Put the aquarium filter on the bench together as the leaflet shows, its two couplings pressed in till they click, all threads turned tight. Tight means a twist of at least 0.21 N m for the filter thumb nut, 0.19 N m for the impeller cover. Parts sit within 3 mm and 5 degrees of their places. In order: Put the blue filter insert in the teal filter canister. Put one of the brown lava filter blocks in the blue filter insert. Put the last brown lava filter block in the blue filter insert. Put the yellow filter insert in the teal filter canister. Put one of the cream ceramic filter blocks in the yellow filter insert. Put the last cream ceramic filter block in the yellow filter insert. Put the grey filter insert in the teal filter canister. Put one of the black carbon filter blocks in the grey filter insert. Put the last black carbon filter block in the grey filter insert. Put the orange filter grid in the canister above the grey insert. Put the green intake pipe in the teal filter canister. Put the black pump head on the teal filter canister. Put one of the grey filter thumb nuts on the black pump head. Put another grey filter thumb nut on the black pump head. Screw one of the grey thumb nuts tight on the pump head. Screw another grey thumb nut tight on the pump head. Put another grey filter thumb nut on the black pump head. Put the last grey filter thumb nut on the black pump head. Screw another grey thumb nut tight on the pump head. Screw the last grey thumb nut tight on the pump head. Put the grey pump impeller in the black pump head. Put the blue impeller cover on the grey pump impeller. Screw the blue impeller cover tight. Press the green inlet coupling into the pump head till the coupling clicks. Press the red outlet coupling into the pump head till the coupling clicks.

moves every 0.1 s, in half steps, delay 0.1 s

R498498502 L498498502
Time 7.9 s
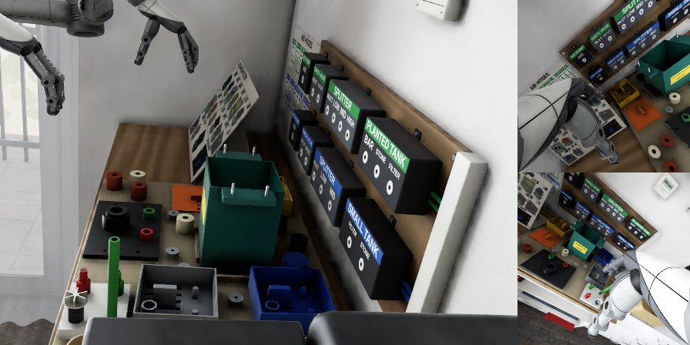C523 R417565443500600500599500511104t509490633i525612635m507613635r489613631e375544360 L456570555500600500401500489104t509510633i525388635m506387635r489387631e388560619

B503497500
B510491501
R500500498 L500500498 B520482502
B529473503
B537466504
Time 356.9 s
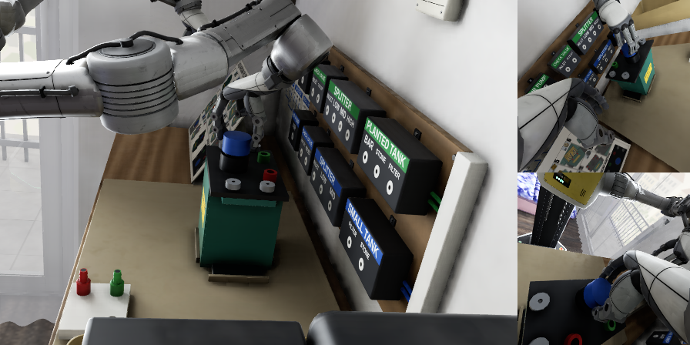C523 R505584488504599509415499553058t512513634i526587636m507587635r489546561e469542409 L476573552492600504411491545044t514479634i526419636m506420635r489456571e384523611

Ri499501500r500499506
Rr500500504
R496498498498500500500r500500503
R496496498490500504500
R498494500482500507500
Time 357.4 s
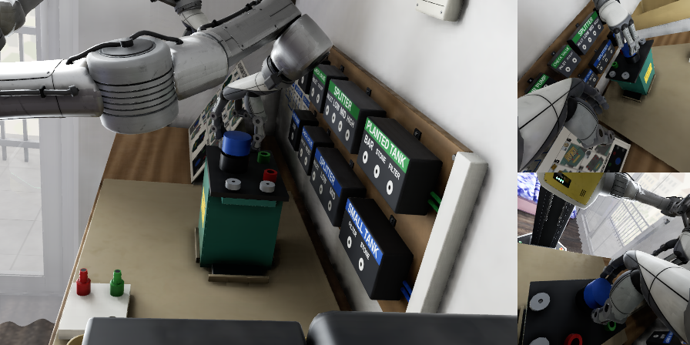C523 R505584488504600509415499553064t512511634i525591636m507590635r489544570e469542409 L476573552492600504411491545044t514479634i526419636m506420635r489456571e384523611

R498496502486500506500
hold
R496498496
hold
hold
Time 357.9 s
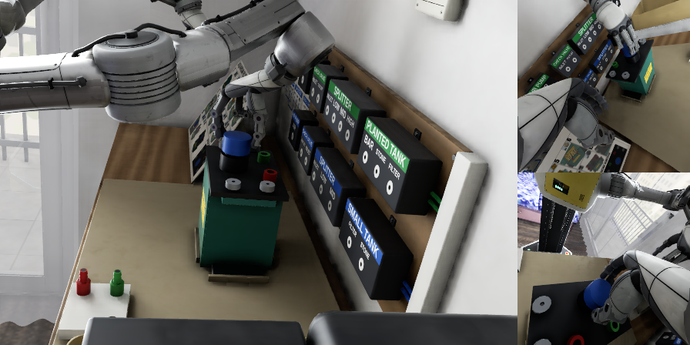C523 R504584488500600500415500553064t512511634i525591636m507590635r489544571e468541415 L476573552492600504411491545044t514479634i526419636m506420635r489456571e384523611

hold
Rt501503500i500497500m500497500
R498498498500502500500t501507500i500493500m500493500
R498498498500504500500t502510500i500491500m500490500
R498498496500508500500t501504500i500495500m500495500e498494500
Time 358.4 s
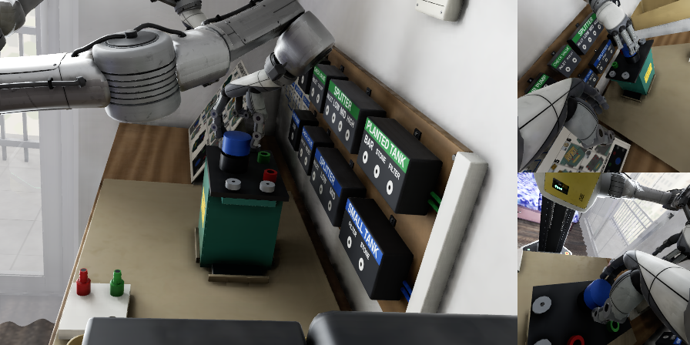C523 R504584488500600500416500554057t513514634i525588636m507587635r489544571e468541415 L476573552492600504411491545044t514479634i526419636m506420635r489456571e384523611

R496498496500534500500t500498500i500495500m500496500e499490466
R496498498500564500500t500503500i500498500m500498500
R498498496502586500500t501509499i500498499m500497499r500500498e489478408
R498498496502602498500t501514498i500497499m500496498r500500497
R496498496502608498500t501512498i499496499r500500497e467438413
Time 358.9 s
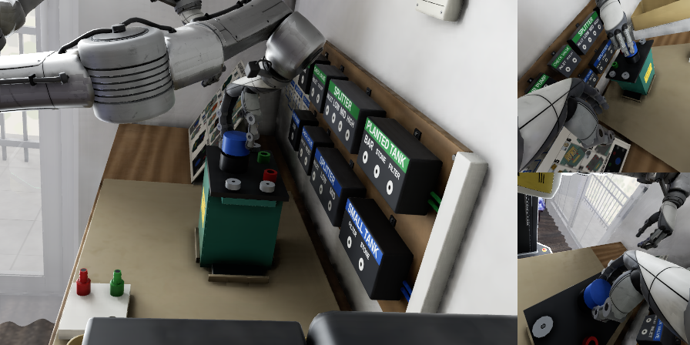C523 R504584488500600498439501579051t513515634i526582636m507582636r489544571e467537401 L476573552492600503411491545044t514479634i526419636m506420635r489456571e384523611

R496496498504606498500t501512499i499493500m500493499r500500497
R496496498504598498500t501511499r500500497
R494496500504588498500t501512499r500500497e452400504
R496498500502582498500t501512499i499494499r500501497e447388536
R494498498500578498500t501513499r500501497
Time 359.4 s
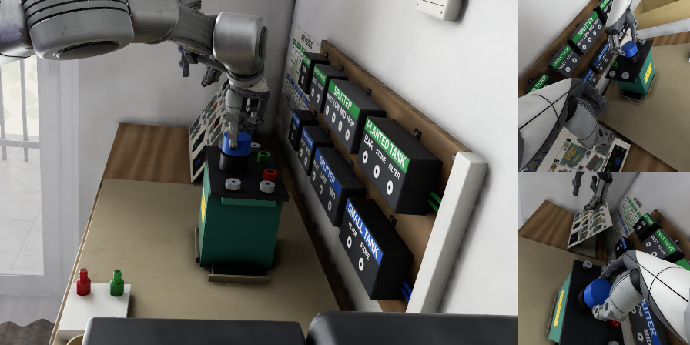C523 R505584488499600499537501593049t513517634i526582636m507581635r489544565e456514389 L476573552492600504411491545044t514479634i526419636m506420635r489456571e384523611

R494498498500578498500t501513498r500501497e483464529
R496498500500586498500t501512498e505498526
R496498498500598498500t501512498r500501498
R496498500500606498500t501512498e495476588
R496498502500608498500t501511499r500501499
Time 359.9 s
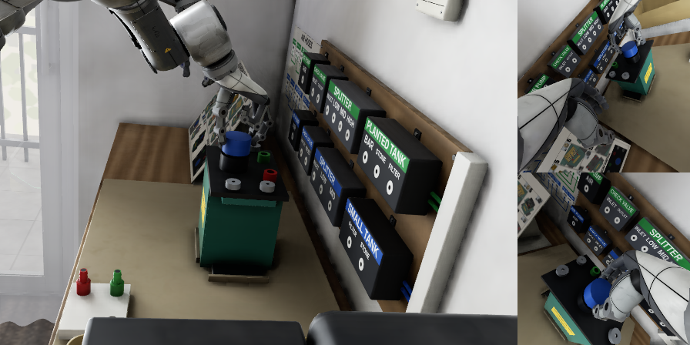C523 R505584488499600500593501537048t513518634i526582636m507582636r489545561e450502399 L476573552492600504411491545044t514479634i526419636m506420635r489456571e384523611

R496496500498608498500t501512498e488484620
R498496500496608498500t501512498
R498498500496602498500t501512498e490512618
R498496500498594500500t501512498
R496496500498566500500t501512499
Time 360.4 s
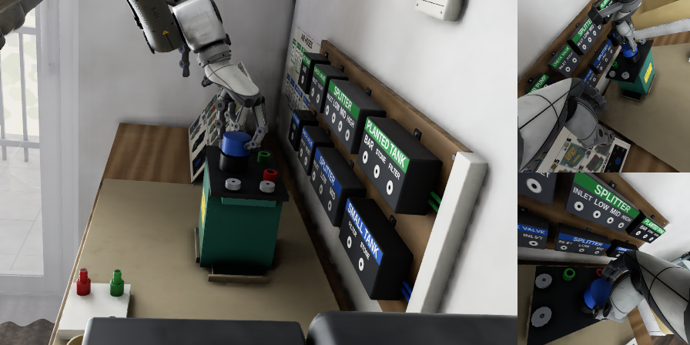C523 R505584488500600501581500441049t513517634i525582636m507581636r489546560e447498428 L476573552492600504411491545044t514479634i526419636m506420635r489456571e384523611

R496496500498528500500t501513499
Rt501512499
Rt501512498
Rt501512498
Rt501512498
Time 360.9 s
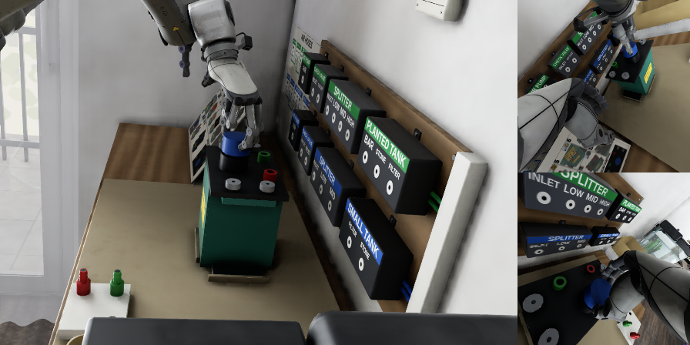C523 R505584488500600500560500420049t513517634i526582636m507582636r489546560e447501436 L476573552492600504411491545044t514479634i526419636m506420635r489456571e384523611

Rt500508499i500496499m500495498
Rt500502500i500499500m500498500
Rt500499500i499500500m500500501
R498496498500496498500i499500500m500501500
R496496498500488500500t500499500i500501500
R496494498500462500500t500499500m500501499
R498494496500434500500t499497500i500503500m500503500e502482444
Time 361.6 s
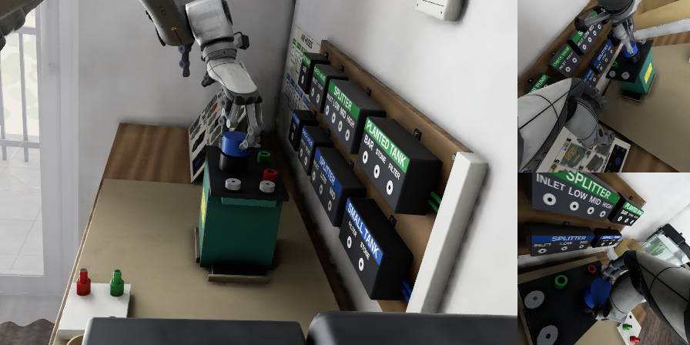C523 R504584488500600499566500425053t513516634i525585636m507585636r489546560e447500435 L476573552492600503411491545044t514479634i526419636m506420635r489456571e384523611

R498496496502412500500i500504500m500504500
R498498496502400500500
R498500496502394500500r500498504e516514388
R498500498502392502500r500499506
R496500498502392502500i500499500r500499507e515534396
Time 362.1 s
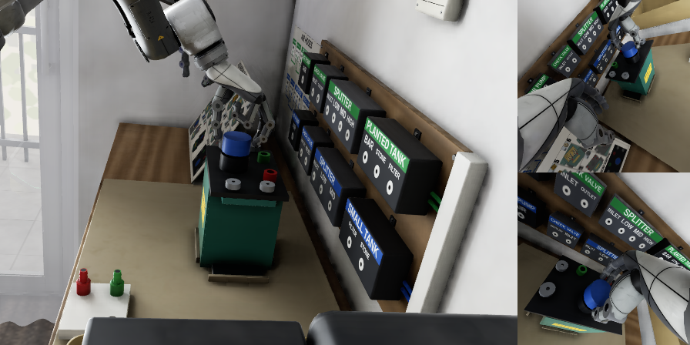C523 R504583488500600499600500505059t512513634i525589636m507589636r489545563e448498412 L476573552492600504411491545044t514479634i526419636m506420635r489456571e384523611

R496498496504394502500r500499506
R498496496504404502500r500499505
R500498496504414500500t500501500
R500498498504416500500e535572457
R500498500502416502500e555618460
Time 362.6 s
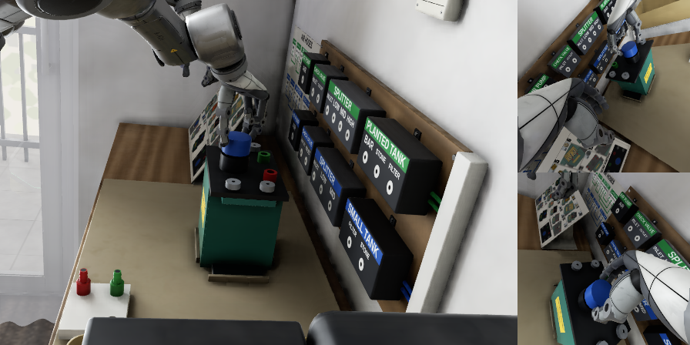C523 R504583488501600499557501582059t512513634i525588636m507589636r489544571e452507391 L476573552492600504411491545044t514479634i526419636m506420635r489456571e384523611

R498500496502414502500e563646478
R498502494500404502500e556636514
R498500496500396504500
R496498500500392504500
R494500500500392504500
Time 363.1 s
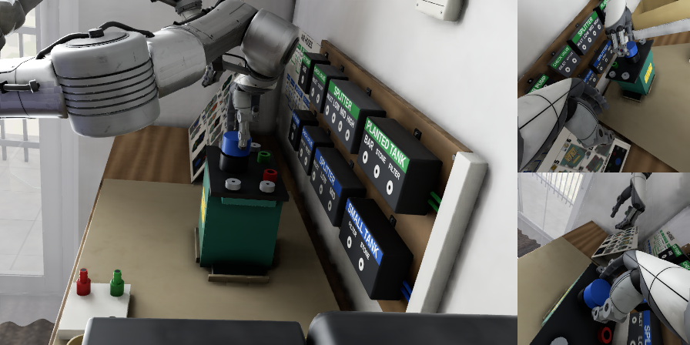C523 R505583488502600499471501596058t513514634i525588636m507589636r489544571e465537390 L476573552492600504411491545044t514479634i526419636m506420635r489456571e384523611

R494502500500400504500e516528621
R496504498498416504500e504504616
R494502498498450502500
R494500498498482502500
hold
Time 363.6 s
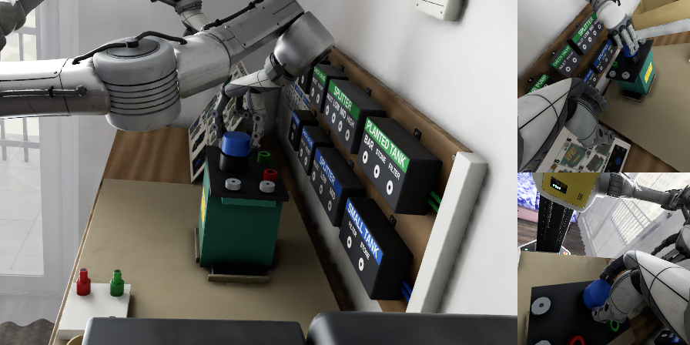C523 R504584488500600501415500553059t513514634i525588636m507589636r489544571e469543414 L476574552492600503411491545044t514479634i526419636m506420635r489456571e384523611

hold
Rt500502500i500498500m500497500
R498500498498502500500t501505500i500495499m500494499
R498498498500504498500
R496498498500508498500t500499500i500495500m500494500
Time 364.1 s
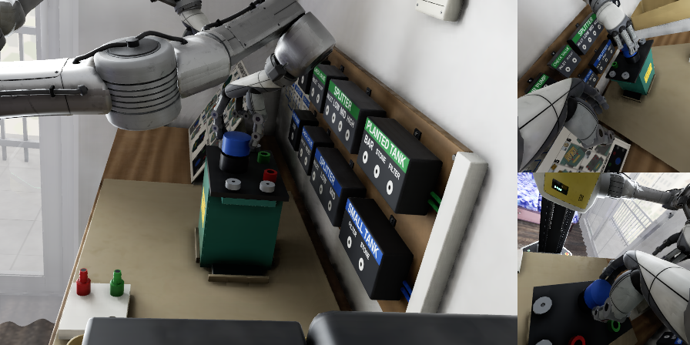C523 R504584488500600499416500554053t513515634i525584635m507584635r489544571e469543416 L476573552492600504411491545044t514479634i526419636m506420635r489456571e384523611

R496498498500534500500t500502500i500500501m500499500e499494466
R498498498500564500500t500507499i500499500m500498499r500500499
R498498496502588498500t501513499i500497500m500497499r500500497
R496498494502602498500t501512499i500496499m500496499e479468395
R494496496502606500500t501513499i499494499m500494499r500500497
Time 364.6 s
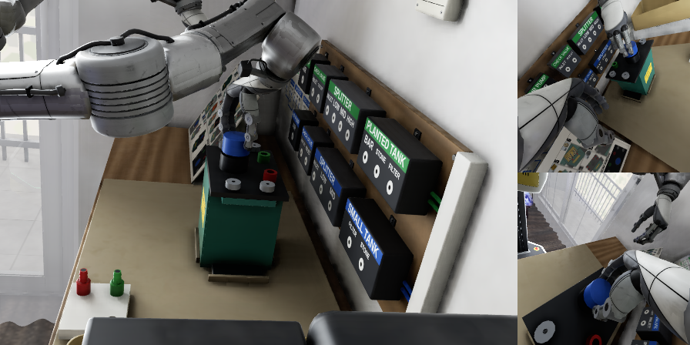C523 R505584488501600498455502589049t513517634i526583636m507582635r489544569e468541401 L476573552492600503411491545044t514479634i526419636m506420635r489456571e384523611

R494498498504606498500t500511499i499493499r500500497e464430433
R494498498504600498500t500511499m500493499r500500497e459412461
R494496498504590498500t500512498r500501497e458406491
R494498498502586498500t500512498r500501497
R494498498502586498500t500512498r500501497e481454517
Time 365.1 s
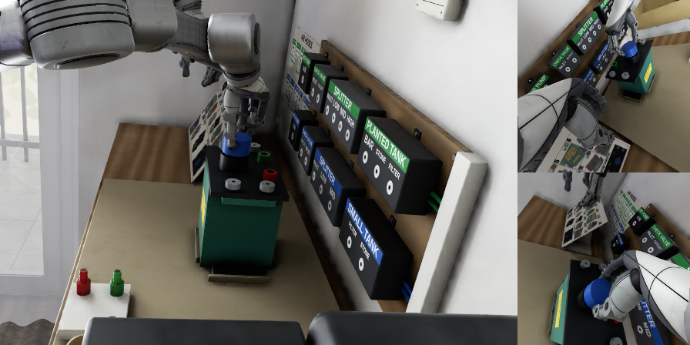C523 R505584488500600499545501589048t513518634i525582635m507582635r489544564e458519386 L476573552492600504411491545044t514479634i526419636m506420635r489456571e383523611

R494498500502588498500t500511498r500501497
R494498500500596498500t500511498
R494498500500604498500t500511499r500501498
R494498500500608498500t500511499e501474594
R496498500498608498500t500511499
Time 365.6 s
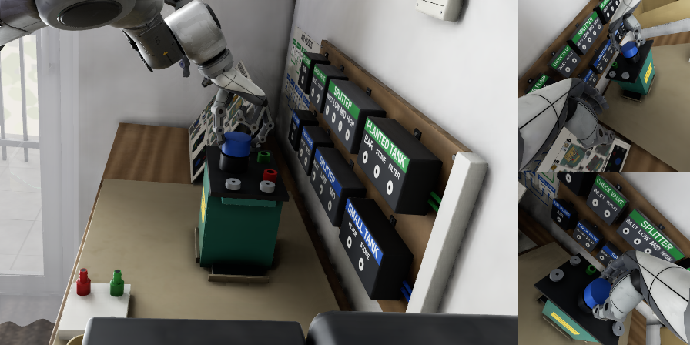C523 R505584488499600500598501519048t513518634i526583635m507582635r489546560e455510396 L476573552492600504411491545044t514479634i526419636m506420635r489456571e384523611

R496498500498608498500t500511498e494482620
R496496500498606498500t500511498
R498496500496600500500t500511498
R498498500496586500500t500511499
R496496500498550498500t500511499
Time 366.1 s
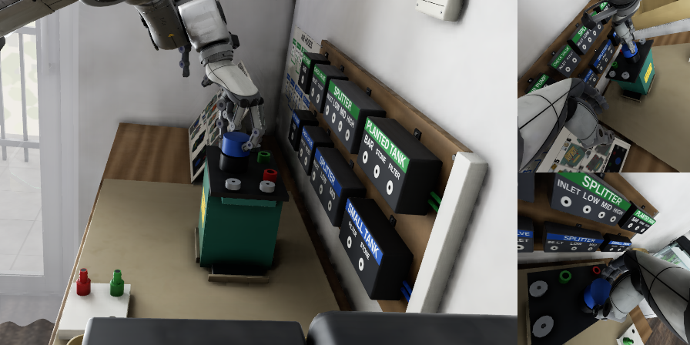C523 R505585488500600500571501430048t513518634i526582635m507582635r489546560e454506424 L476573552492600504411491545044t514479634i526419636m506420635r489456571e384523611

R496496498498518500500t500512499
Rt500511498
Rt500511498
Rt500509499i500495500m500495499
R496496498500498498500t500503500i500498500m500498500
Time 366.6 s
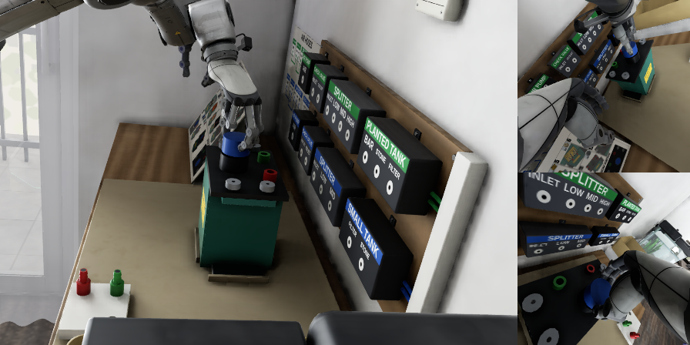C523 R504585488500600499560500420048t513518634i526582635m507582635r489546560e453508430 L476573552492600504411491545044t514479634i526419636m506420635r489456571e384523611

Rt500499500i499500500m500501500
R498496498500498500500i499500500
R498496498500492500500t500499500i500501500e498498500
R498494498500466500500t500499500m500501500e499490474
R498492498500436500500t499497500i500503500m500503500
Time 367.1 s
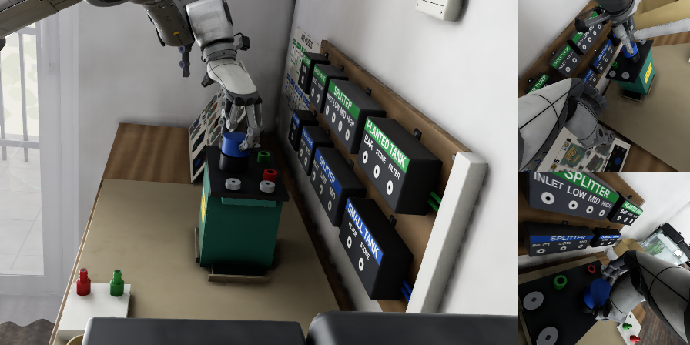C523 R505584488500600499565499424052t513516634i526584636m507584636r489546560e453507430 L476573552492600503411491545044t514479634i526419636m506420635r489456571e384523611

R498494496502412500500t499496500i500504500m500504500
R498498496502400502500t500498500e509506398
R496500496502394502500m500502500r500499503
R496500498502392500500r500499506e509528392
R498500498504392500500r500499506
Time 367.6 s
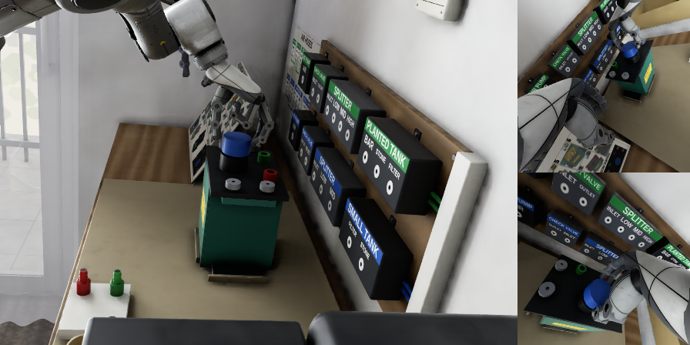C523 R504583488500600498600500503059t512513634i526588636m507588636r489545562e454507407 L476573552492600504411491545044t514479634i526419636m506420635r489456571e384523611

R498498498504394502500r500499506e505536416
R498498496502402502500r500499505
R498498496504410502500r500499504
R500498498504414502500
R500498500502414500500e535584481
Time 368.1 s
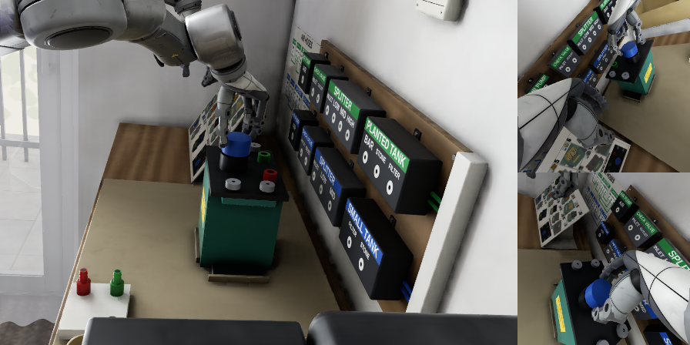C523 R504584488500600498557501582059t512513634i526589636m507588636r489544570e456514387 L476573552492600504411491545044t514479634i526419636m506420635r489456571e384523611

R498498498502414502500
R500500494502406504500
R498498498500396504500
R496500500500392504500
R494500500500392504500
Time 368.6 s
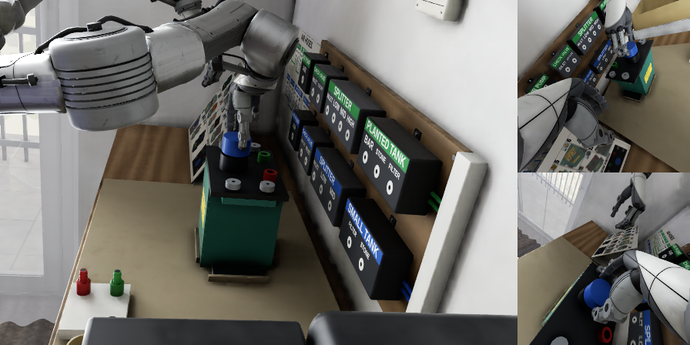C523 R505583487502600499471501596059t512513634i526589636m507588636r489544571e465536390 L476573552492600504411491545044t514479634i526419636m506420635r489456571e384523611

R494502500500400504500e518528623
R494504500498414504500
R494502498498450502500
R494500498498482502500
hold
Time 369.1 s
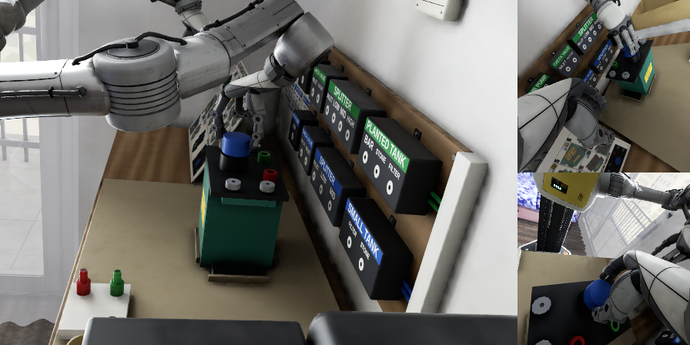C523 R504584488500600500415500553059t512513634i526589636m507588636r489544571e469543414 L476574552492600503411491545044t514479634i526419636m506420635r489456571e384523611

hold
R498500498498502500500t500502500i500499499m500498499
R498500498500504500500t501505500i500496499m500494499
R496498498500504500500i500495500m500495500
R496498496500508500500t500499500i500495500m500495500
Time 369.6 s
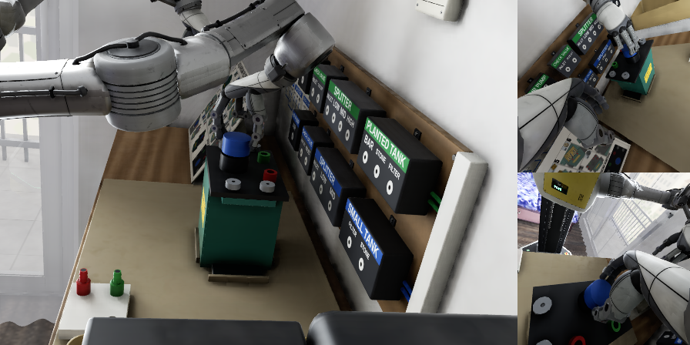C523 R504584488500600500416500554056t513514634i526587635m507586635r489544571e469543415 L476573552492600504411491545044t514479634i526419636m506420635r489456571e384523611

R496498496500534498500t500499500i500495500m500496500
R496498498500564498500t500503500i500499500m500499500e496492426
R498498496502588500500t501508499i500499500m500498499r500500499
R500498496502602500500t501512499i499497500m499495499r500500497e479468399
R498498496502608498500t500511499i499495500
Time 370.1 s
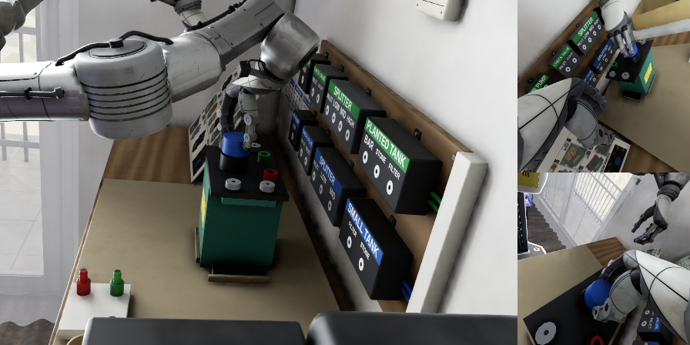C523 R504585488500600498455502590051t513516634i526583635m507583635r489544570e468541400 L476573552492600503411491545044t514479634i526419636m506420635r489456571e384523611

R496498496502606498500t500511499i499493499m500492498r500500497
R496498498504598498500t500510499i499492499r500500497e461420459
R496498498504590498500t500510499r500500497e460408489
R496498496502588498500t500511499m500493499r500501497
R496498496500586498500t500511499r500501497
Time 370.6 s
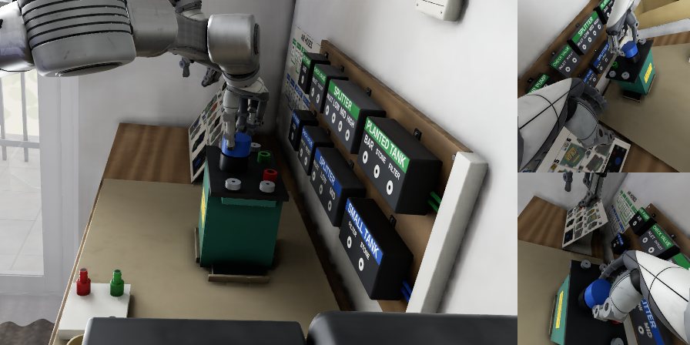C523 R505585488499600499545501589049t513517634i526582635m507582635r489544565e459521386 L476573552492600503411491545044t514479634i526419636m506420635r489456571e384523611

R494498496500588498500t500510499r500501497
R494498496500596498500t499510499m500492498r500501497
R496498498500604498500t499509499m500491498
R496498498498608498500t499509499r500501499e499470596
R496498498498608498500t499509499
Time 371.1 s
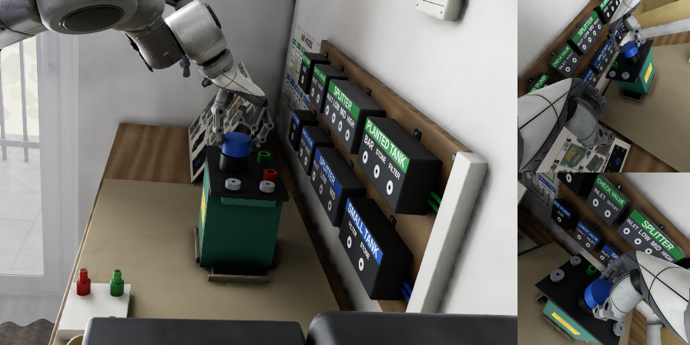C523 R505585488499600500598501519049t513518634i526583636m507583636r489546561e456511396 L476573552492600504411491545044t514479634i526419636m506420635r489456571e384523611

R496498496498608498500t499509499e494482616
R496498496496608498500t499510499
R496498498496600498500t499510499e492504612
R494498498496584500500t499510498i499493499m499493498e489504600
R494498498498550500500t499510498
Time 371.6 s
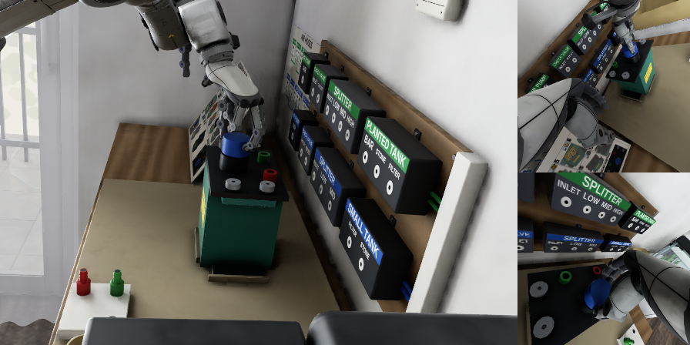C523 R505585488500600501571500430049t513517634i526582636m507582636r489546560e454506424 L476573552492600504411491545044t514479634i526419636m506420635r489456571e384523611

R494496498498518500500t499511499
Rt499510499
Rt499510499
Rt499508499i499495499m500495499
Rt500503500i500498500m500498500
R496496498500498500500t500499500i500501500m500501500
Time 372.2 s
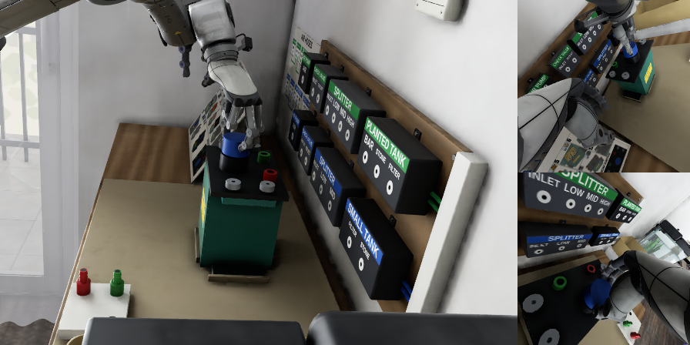C523 R505585488500600500560500420049t513517634i526582636m507582635r489546560e452506431 L476573552492600504411491545044t514479634i526419636m506420635r489456571e384523611

R498496498500496500500
R498496498500490500500t500499500
R498494498500466500500t500499500i500501500m500501500
R498494498500438500500t499497500i500503500m500503500
R498496498500414500500t499496500i500504500m500504500e505492420
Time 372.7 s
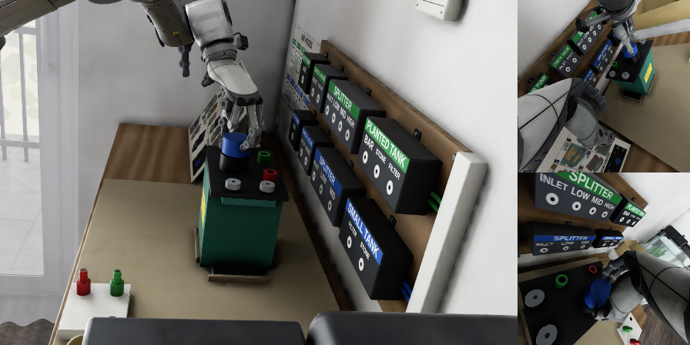C523 R505584488500600499570500428053t513515634i526585636m506584636r489546560e453506428 L476573552492600503411491545044t514479634i526419636m506420635r489456571e384523611

R498498498502398500500t500497500r500500501
R496498498502392500500t500500499r500498505e509514390
R496498496502392502500t500501500r500499506
R496498498502392502500r500499506e507534398
R498500498504394502500r500499506
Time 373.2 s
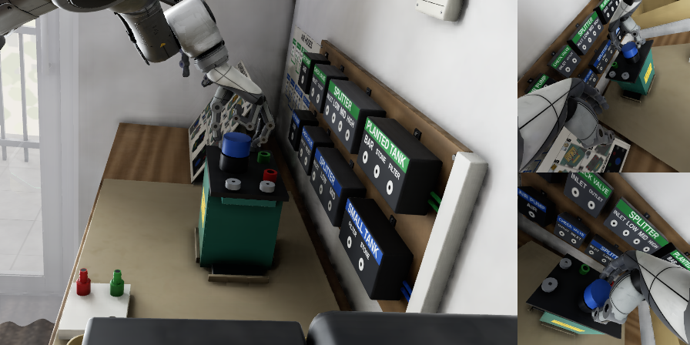C523 R504584488500600498599500513059t512513634i526588636m506588636r489545565e454507402 L476573552492600504411491545044t514479634i526419636m506420635r489456571e384523611

R498498496504402502500e504534436
R500496496504410500500
R500496498504414500500
R500498500504416502500e535584477
R498498498502416502500
